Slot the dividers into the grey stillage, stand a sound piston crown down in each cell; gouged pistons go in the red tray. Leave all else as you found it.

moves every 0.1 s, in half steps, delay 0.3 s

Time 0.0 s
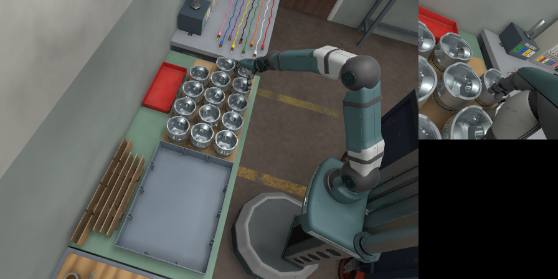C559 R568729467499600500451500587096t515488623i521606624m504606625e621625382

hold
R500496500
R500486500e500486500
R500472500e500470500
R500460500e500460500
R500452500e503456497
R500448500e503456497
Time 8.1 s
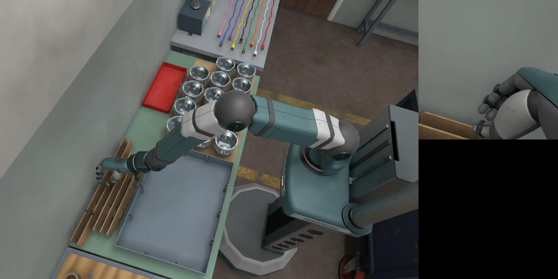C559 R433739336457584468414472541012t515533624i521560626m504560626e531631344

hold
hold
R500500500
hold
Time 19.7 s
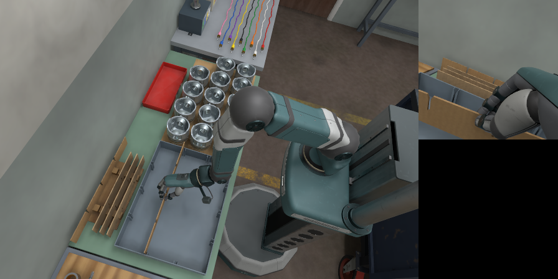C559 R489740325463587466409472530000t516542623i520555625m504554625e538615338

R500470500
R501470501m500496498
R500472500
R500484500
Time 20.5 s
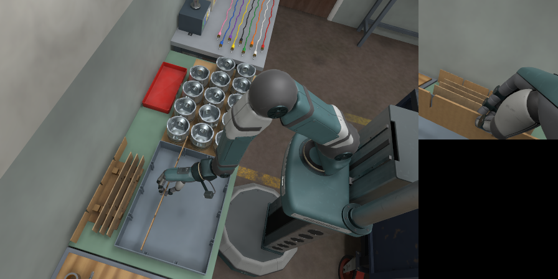C559 R489728325463587467409472530000t516542623i520555625m504554625e546604338

R504510499500500506500
R509520498501498510500
R511524498502496511500
R511524498504496513500
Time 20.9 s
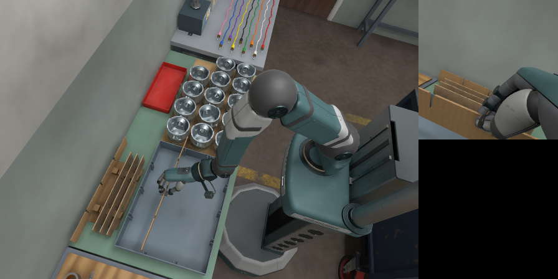C559 R490728325461586466409471530000t516542623i520555625m504554625e545605338

R511524498502496511500
R511524498502498511500
R507520499
R501516499
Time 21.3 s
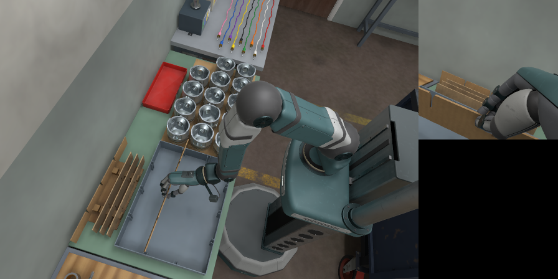C559 R492733325455583467411463527000t516542623i520555625m504554625e540612337

R497508497499500499500
R496502496499500496500
R497504497499500496500
R499510499
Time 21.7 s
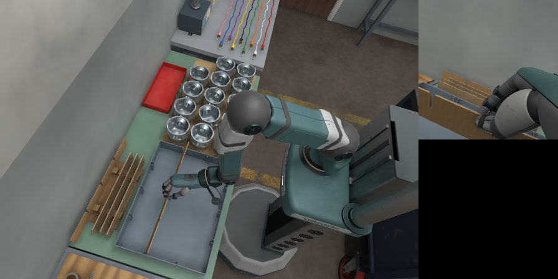C559 R492737324453582467412460526000t516542623i520555625m504554625e536619336

R500514500
R499516501t501513495i500491497m500495497
R496512504501500501500t501515494i500489496m500494497
R491508505t501511496i500492497m500496498
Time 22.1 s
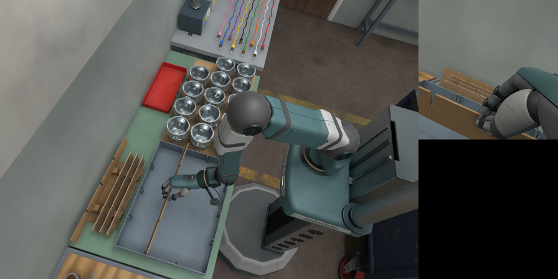C559 R492739324454583467411462527000t516542623i520555625m504554625e536619336

R491508505501502499500
R490510504500502494500t501512496i500491497
R491514502500500494500t500511496i500492497
R494514503502500493500
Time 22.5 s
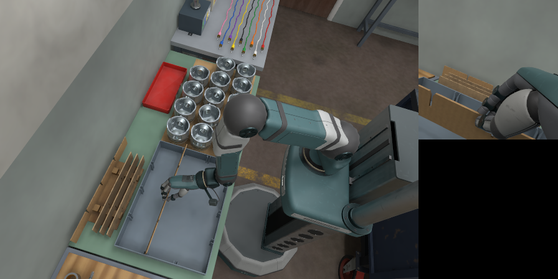C559 R491741325454582467412461527000t516542623i521555625m504554625e535622336

R497510503i499491497
hold
hold
hold
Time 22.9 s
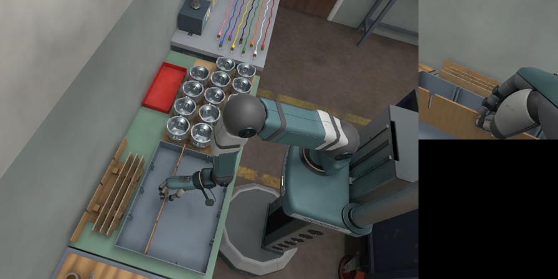C559 R490744325458585468410465527000t516542624i521555625m504554625e535622337

R499516501501500510500
R499534501501500518500
R501542501499500517500t499512496i500490496
R503538503t500513495i499488495m501495498
R501522501500500506500t499510496i499490496m500496498
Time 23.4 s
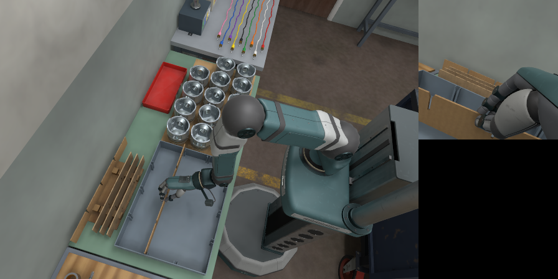C559 R489746325454583468412461527000t517542624i521556626m504554625e532629337

R500506500500500503500
hold
R500500500t499511496
Rt499508497i500492497m501498499
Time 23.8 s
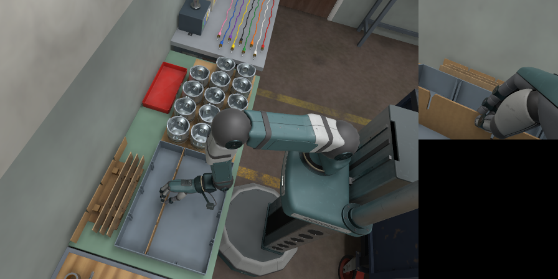C559 R489752325449580468414456527000t517542624i521556626m504554625e530637337

Rt500503499i500497499m500499500
Rt500499500i500501500m500501500
Rt500497500i500503500m500503500
Rt500495500i500505500m500505500
Rt499486500i500512499m500512499
Ri500509500m500510500
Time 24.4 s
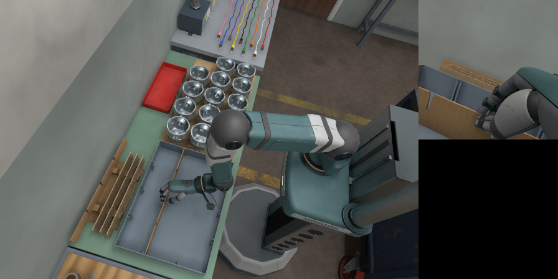C559 R489752325449579468415456527000t517541624i521557626m504555626e530637337

Rt499492501i500505500
hold
Ri500499500
hold
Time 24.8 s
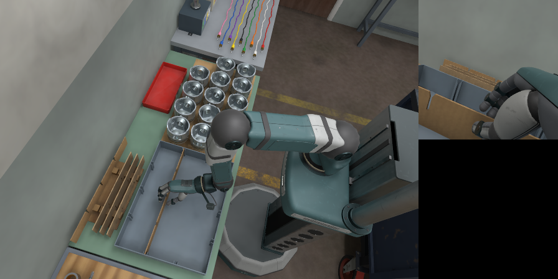C559 R489752325449579468415456527021t516530624i521567625m504565625e530637337

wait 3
R499492501
R491458502
R479428503497502500500
R447444510493506498500
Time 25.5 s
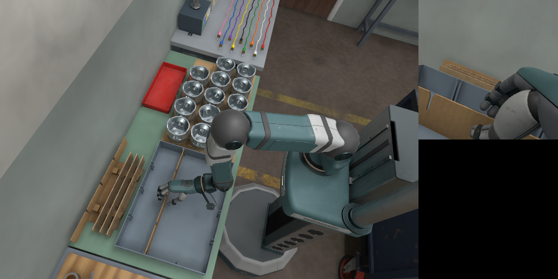C559 R489753325449579468415456527025t515527625i521567626m504567625e530637337

R416476515490508498500
R400494518490510498500
R399498519490510498500
R400498521489510499500
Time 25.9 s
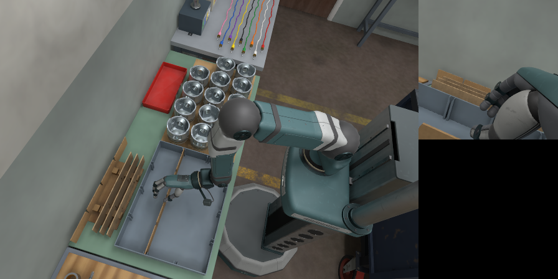C559 R483742326448579467415457530025t515527625i521567626m504567625e533626338

R400500521490508501500
R398502522492508500500
R400500521490508498500
R407502520492508500500
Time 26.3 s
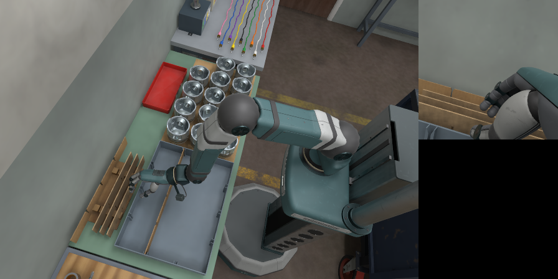C559 R461741329447577464417461539025t515527625i521567626m504567625e532627341

R418508520493506501500
R437516517496504501500
R457520512
R478512506500502500500
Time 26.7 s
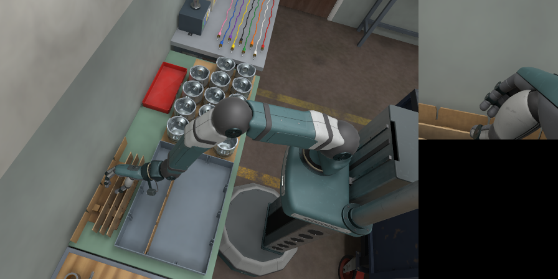C559 R439741333445575462419464547025t515527625i521567626m504567625e530635343

R496504504
hold
R501502501
R500504500500500500500
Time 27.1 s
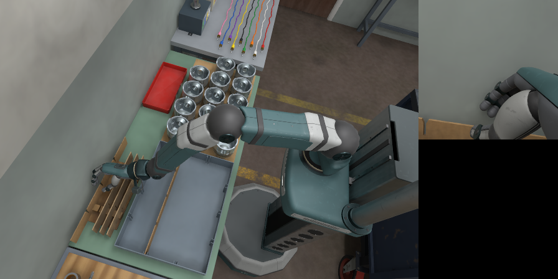C559 R429744335444574462420465549025t515527625i521567626m504567625e528642344

R499516499
R497530497501498499500
R497536497
R499534499
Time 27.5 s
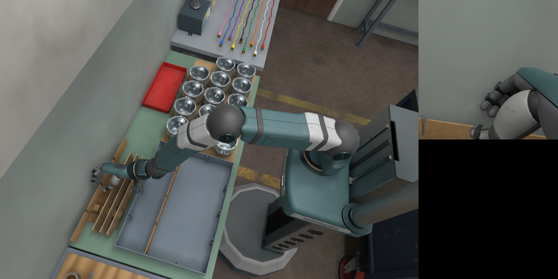C559 R429745335444574462420465549025t515527625i521567626m504567625e528643344

R500520500
hold
Rt499498500
hold
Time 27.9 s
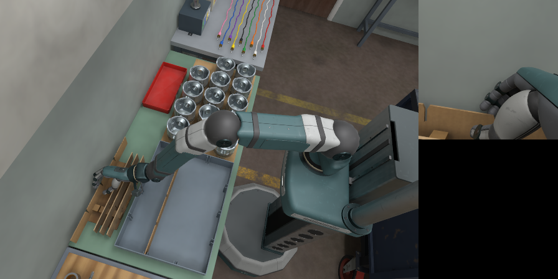C559 R428752335445574462420466549024t515527625i521567626m504567625e528649344

R501502501t499504500i500494500m500495500
R501502501501500501500
Rt499504500i500494500m500495500
Rt500505500i500494500m500495500
Ri500494500m500495500
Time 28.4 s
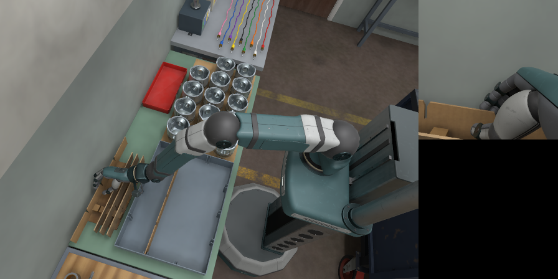C559 R428752335445575462420466549019t516530624i521564626m504564626e528650344

Rt500504500i500493500m500494500
Rt500505500i500498499m500500499
Rt500505500
Rt500505500i500500499
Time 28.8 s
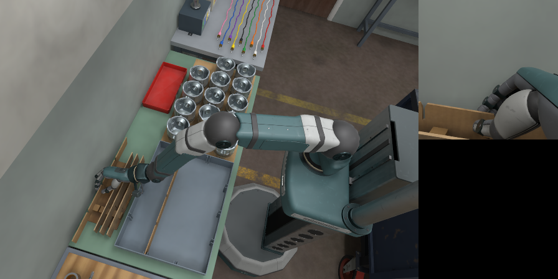C559 R428752335445574462420465548008t516536625i521558626m504559626e528650344

Rt500501499i500496499m500498500
Rt500506497i500492498m501496499
Rt501512495i499487496m501494498
Rt502517493i499486494m501493497
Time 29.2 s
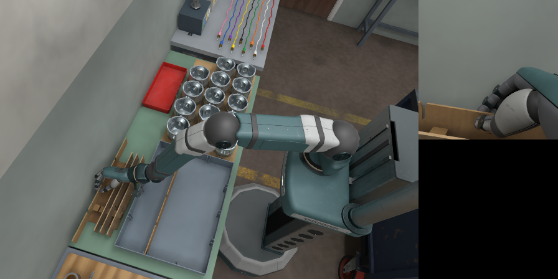C559 R428753335445574462420465548003t516541625i521558626m504560625e527651344

hold
hold
R500498500
R500488500e500490500
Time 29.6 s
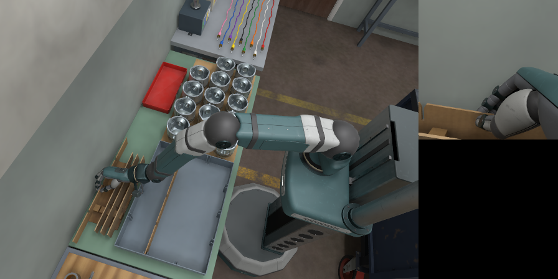C559 R428753335445574462420465548000t516543623i521555625m505557625e528650344

R500472500e500474500
R500458500e500460500
R499450501e500452500
R499450501e500450500
R501458501e500456500
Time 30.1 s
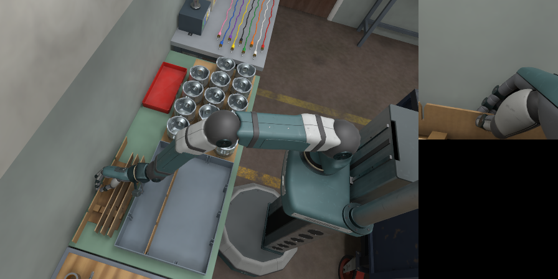C559 R428750335445574462420465548000t516543623i521555625m505557625e528648344

R500470500e499470501
R500486500
R500498500
hold
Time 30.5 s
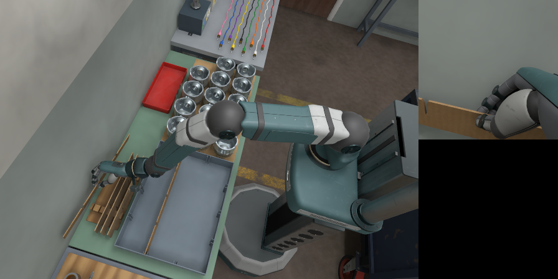C559 R428739335445574462420465548000t516542623i521554625m505557625e528637344

hold
hold
R500486500
R503472500
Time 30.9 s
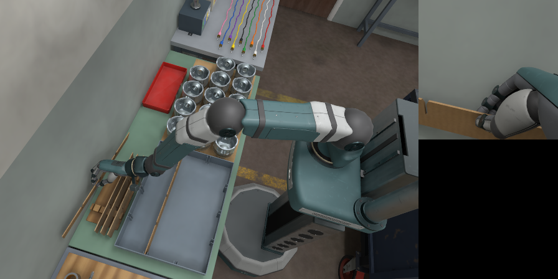C559 R428738335445574462420465548000t516542623i521554625m505557625e528635344

R511464498
R526466495
R550476490501498499500
R572490483500496497500
